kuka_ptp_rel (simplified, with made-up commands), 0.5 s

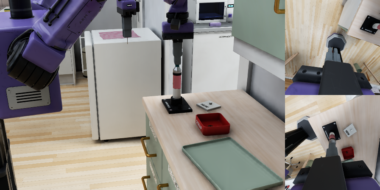R joints 142 12 43 89 -11 -84 -5, 508 -71 165, 2 0 -100, 96 -27 2, 0. L joints 152 41 53 114 -15 -101 87, 400 157 217, 0 0 -100, 0 -100 0, 5. Torso joints 776. Base. Camera 90 -1077 467, 26 89 -36, 96 -29 -2

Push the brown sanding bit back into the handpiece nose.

R: PTP_REL {A1 6.28, A2 4.49, A3 -0.51, A4 5.60, A5 2.00, A6 -2.73, A7 0.75}
R: GRIP(46.1)
L: PTP_REL {A1 -1.06, A2 -2.95, A3 0.91, A4 -1.56, A5 0.23, A6 1.45, A7 0.15}
L: GRIP(0.0)
